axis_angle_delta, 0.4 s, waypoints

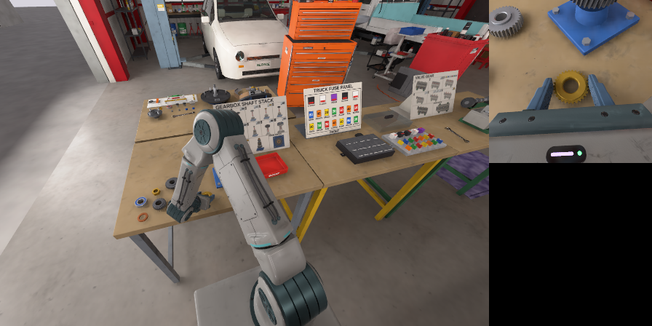R 546 124 17, 63 -43 -64, -56 -83 0, 56. Camera 1 123 723, 68 -23 -69, -33 -95 0

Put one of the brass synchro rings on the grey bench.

position: 0.0 0.0 0.0; rotation: 0.31 0.95 0.00 0.5; gripper: 7.5
